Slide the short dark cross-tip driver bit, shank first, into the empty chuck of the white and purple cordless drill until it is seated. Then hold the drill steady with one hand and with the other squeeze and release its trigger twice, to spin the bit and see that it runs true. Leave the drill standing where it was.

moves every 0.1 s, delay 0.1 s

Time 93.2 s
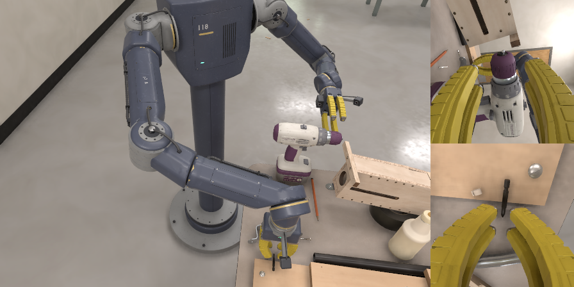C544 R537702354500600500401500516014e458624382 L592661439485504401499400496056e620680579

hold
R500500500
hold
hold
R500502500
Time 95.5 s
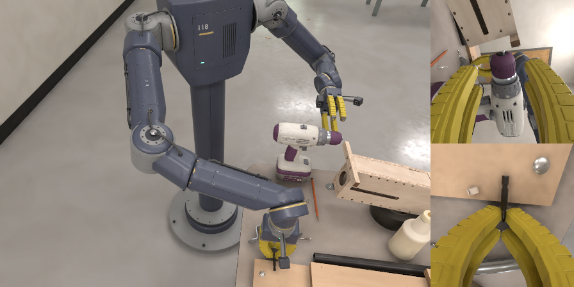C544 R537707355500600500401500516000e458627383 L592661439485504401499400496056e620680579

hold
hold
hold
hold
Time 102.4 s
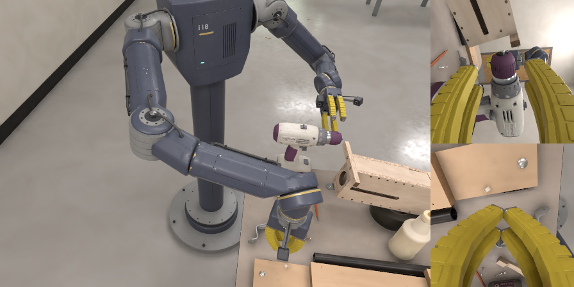C544 R540688351500600500408500539000e461615382 L592661439485504401499400496056e620680579

R511522504500485500500
R508522503500488499500
R505521502499493499500
R502521500499497500500
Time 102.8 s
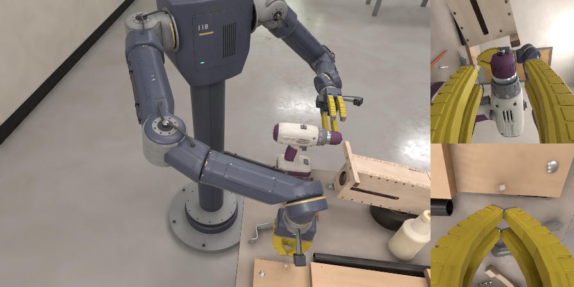C544 R545697353500600501402500518000e467623384 L592661439485504401499400496056e620680579

R500521500
R500520500500500500500
R499515500
R499511499
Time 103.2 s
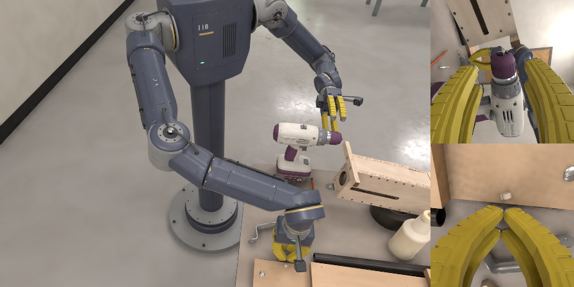C544 R546706353500600500401500515000e468628385 L592661439485504401499400496056e620680579

R498506499
R497503499
R495500500
R493500500
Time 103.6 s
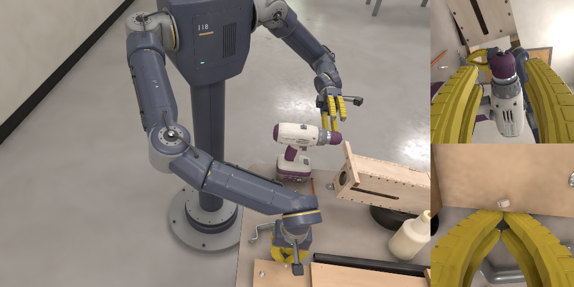C544 R545709353500600500401500515000e468630386 L592661439485504401499400496056e620680579

R491500501
R489500501e488496496
R487500502
R487500502
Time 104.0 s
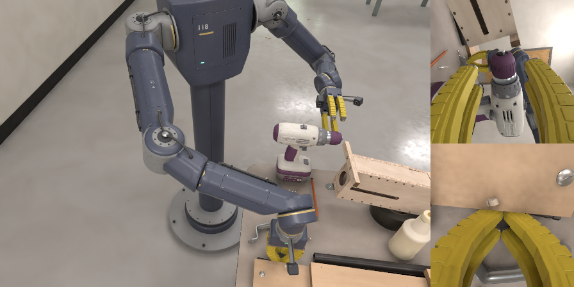C544 R542709353500600500401500515000e464630384 L592661439485504401499400496056e620680579

R486501502
R486502502
R486503502
R488503502
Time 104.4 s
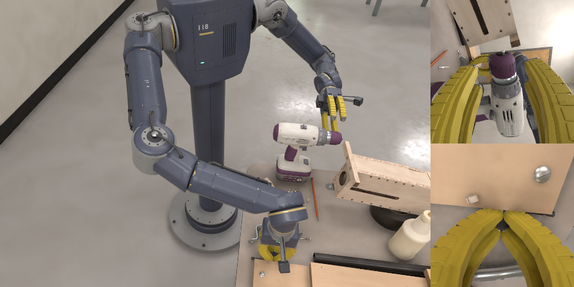C544 R536708354500600500401500515000e458628383 L592661439485504401499400496056e620680579

R490503501
R493503501
hold
hold
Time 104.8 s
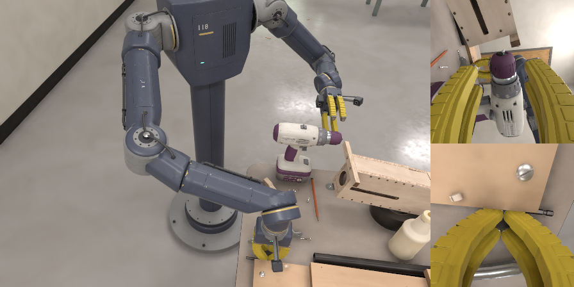C544 R533708354500600500401500515000e454628382 L592661439485504401499400496056e620680579

hold
hold
R498503500
R496503500
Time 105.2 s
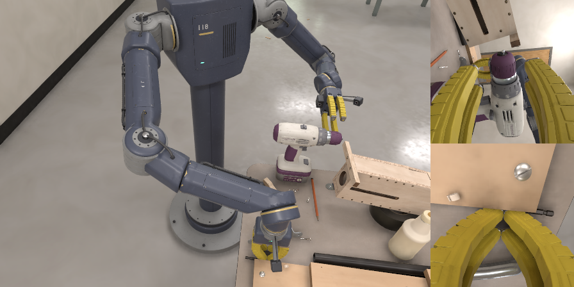C544 R532708354500600500401500515000e454628382 L592661439485504401499400496056e620680579

R493503501
R491503501
R490503501
R490503502
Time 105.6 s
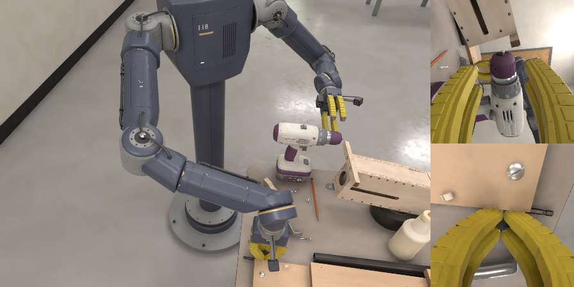C544 R530708355500600500401500515000e452628382 L592661439485504401499400496056e620680579

R489502502
R489502502
R489502502
R490502501
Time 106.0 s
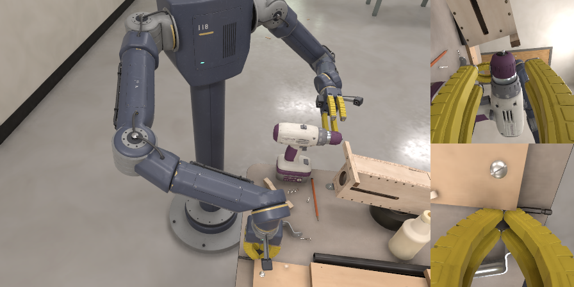C544 R527708355500600500401500515000e447628381 L592661439485504401499400496056e620680579

R493502501
R495503501
hold
hold
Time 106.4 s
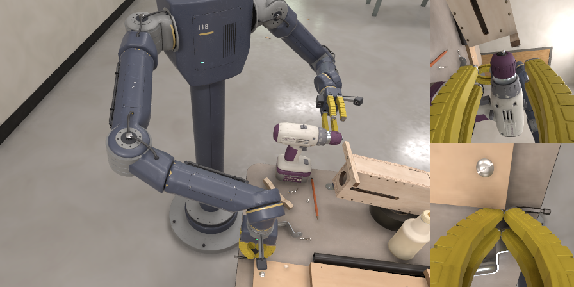C544 R524708356500600500401500515000e444628381 L592661439485504401499400496056e620680579

hold
Re501498500
Re503489498
R500502500e505480497
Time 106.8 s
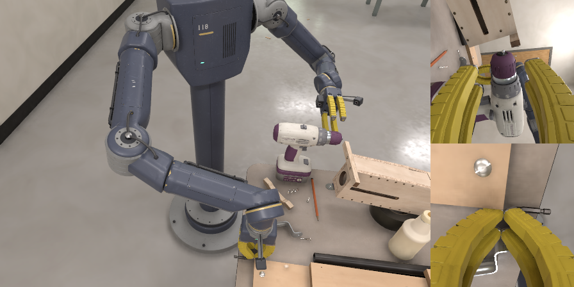C544 R523708356500600500401500515000e444627381 L592661439485504401499400496056e620680579

Re507476497
Re509475497
Re510474498
Re511475499
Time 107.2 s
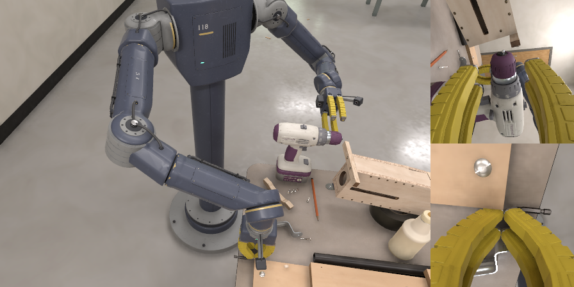C544 R523708356500600500401500515000e447618380 L592661439485504401499400496056e620680579

Re512476500
Re514476501
Re515477501
Re516478502
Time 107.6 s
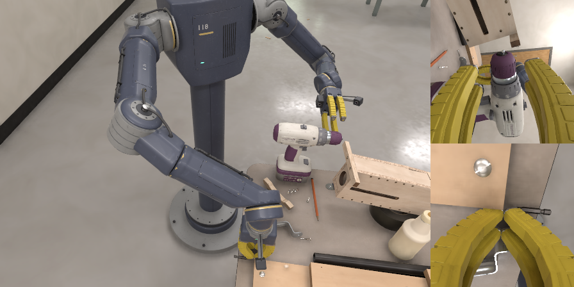C544 R523708356500600500401500515000e452608380 L592661439485504401499400496056e620680579

R499502500e511484502
R497502500e502495500
R496502500e495503499
R496501500e492506499
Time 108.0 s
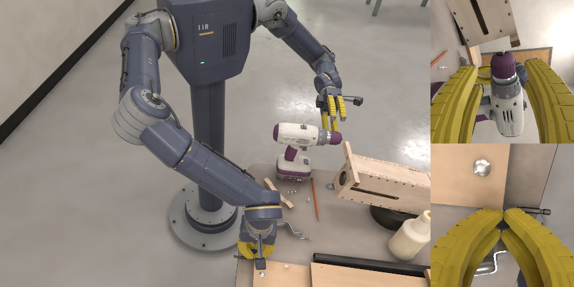C544 R523708356500600500401500515000e456601381 L592661439485504401499400496056e620680579

R498499500e492505499
R499494500e492503499
R500490500499498499500e489502499
R500489499497495498500e486500499
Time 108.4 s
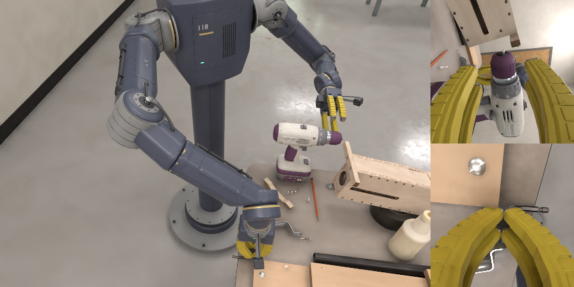C544 R522707356500600500401500515000e453603380 L592661439485504401499400496056e620680579

R498492498495491496500
R497494498493487495500
R495495498492485494500
R495495498492484494500
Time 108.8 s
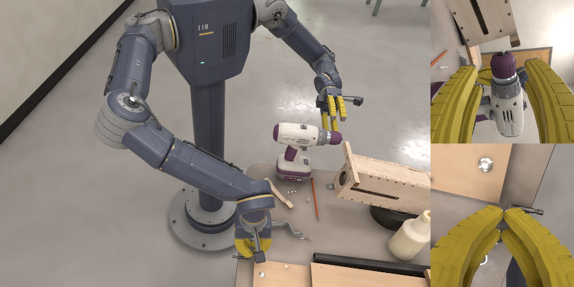C544 R521704355506600493400506500000e446602379 L592661439485504401499400496056e620680579

R495495498492484494500
R496495499491484494500
R496495499491484493500
R495495499491484493500
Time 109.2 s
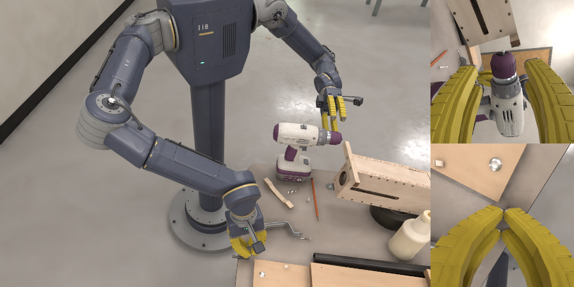C544 R519702354517597483404513476000e436603379 L592661439485504401499400496056e620680579

R494496498492484494500
R494498498492484494500e475505503
R494500499492484494500
R493502500491484493500
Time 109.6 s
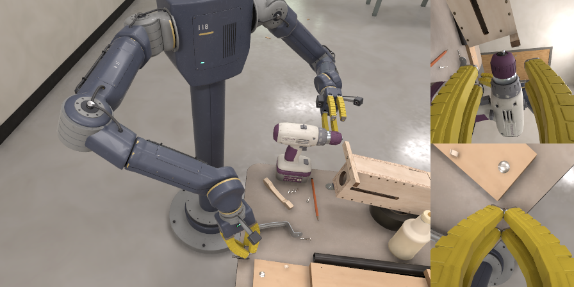C544 R517700354531593478413517453000e425605380 L592661439485504401499400496056e620680579

R493503499491484493500
R493504499491484493500
R493504499492484494500
R493504500492484494500
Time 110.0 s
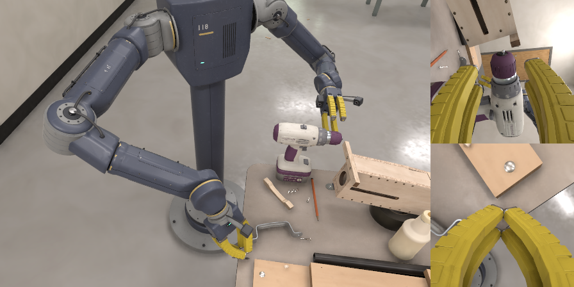C544 R514701353544586475428517433000e415609382 L592661439485504401499400496056e620680579

R493503500491484493500
R493504500491485493500
R493503499492485493500
R493504500492484494500
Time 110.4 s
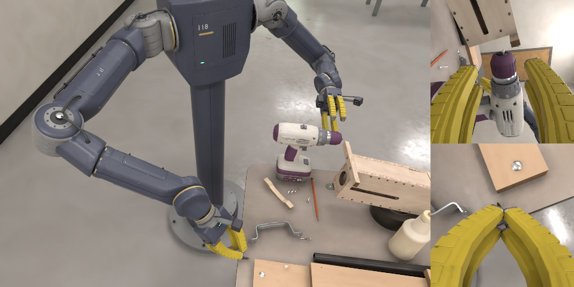C544 R511703353557579477447514417000e406614384 L592661439485504401499400496056e620680579

R493504500492484494500e494492502
R493504500491484494500e504481498
R494503499491484494500
R493503499492485494500
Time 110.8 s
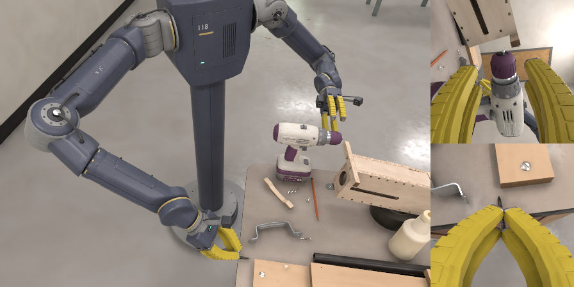C544 R509704353569571482468507405000e403611385 L592661439485504401499400496056e620680579

R494503500494488495500
R495502501496491497500e508492498
R498501501498494498500e503498499
Re501499500
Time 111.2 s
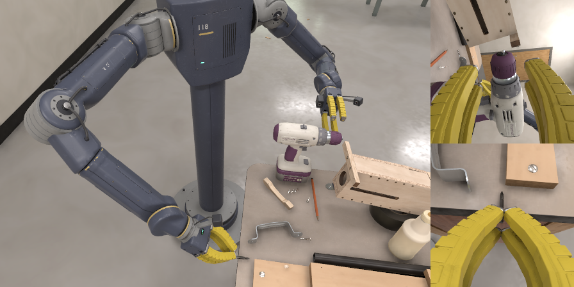C544 R506705353575565488484500401000e408603383 L592661439485504401499400496056e620680579

hold
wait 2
R500501500500500500514
R500502500
R500504500
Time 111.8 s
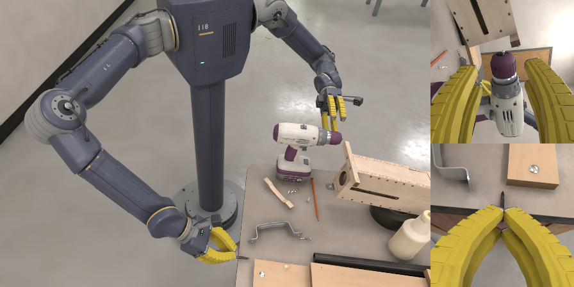C544 R506705353576564489485501401000e409603383 L592661439485504401499400496056e620680579

R500506500
R500507501
R500508501499499500500e497510501
R500508500e497510501
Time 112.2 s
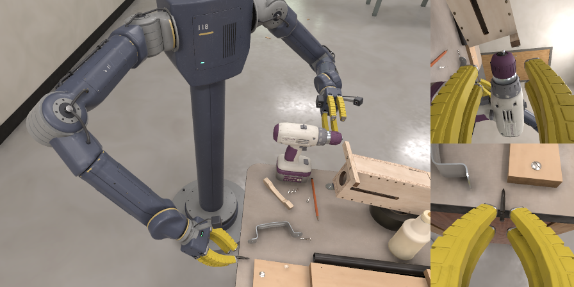C544 R507708353576564489485501401015e409606383 L592661439485504401499400496056e620680579

R500507500e498509501
R500506500e498508501
R500506500e498508501
R501506500e499508501
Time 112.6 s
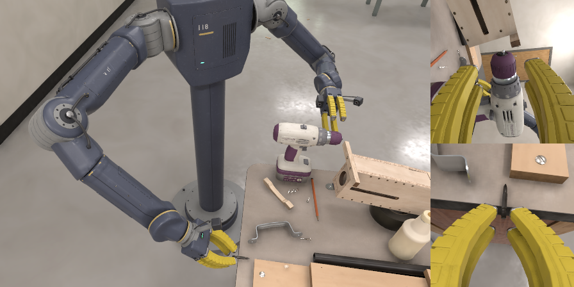C544 R507711353576564489486500401015e408609383 L592661439485504401499400496056e620680579

R501506500e499507501
R500504500e498506501
Re498504501
R500501500
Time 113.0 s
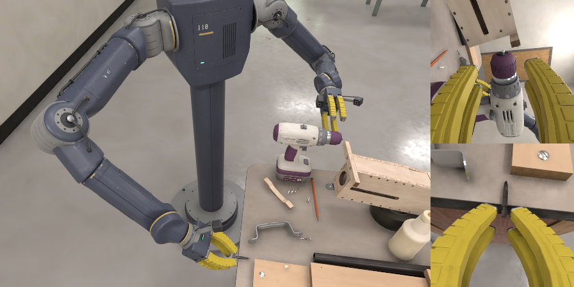C544 R507713353576564489486500401015e408612383 L592661439485504401499400496056e620680579

hold
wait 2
R500500500500500500485
R500499500
hold
